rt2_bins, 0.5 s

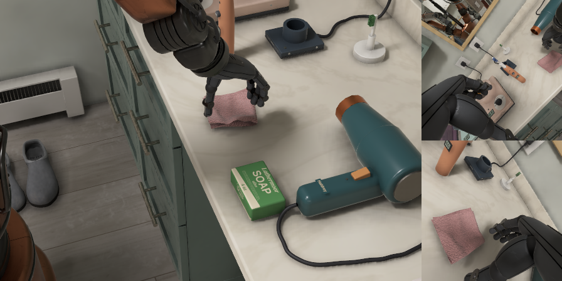R 575 -164 879, -4 -1 -100, 98 18 -4, 70, tips 12 -3 104, 18 80 105, 3 78 106, -10 82 102. L 425 64 1111, 0 0 -100, -100 0 0, 81, tips 13 10 103, 18 -89 104, 3 -89 105, -11 -90 102. Camera 283 -931 1587, 23 68 -70, 94 -33 -1

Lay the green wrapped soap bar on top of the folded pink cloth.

0 123 52 138 129 123 110 30 128 128 128 128 128 128 128 128 128 128 128 128 128 128 128 128 128 128 0 128 128 128 128 128 128 128 128 128 128 128 128
